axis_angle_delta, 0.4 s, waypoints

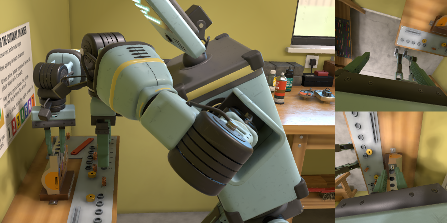R 501 67 152, 0 0 -100, 99 17 0, 22. L 352 307 267, 1 0 -100, 0 -100 0, 110. Base. Camera 310 1020 608, -12 -93 -34, -99 11 4

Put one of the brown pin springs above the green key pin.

right position: 0.0 -0.1 0.1; gripper: 2.6
base: 0.0 0.0 0.0
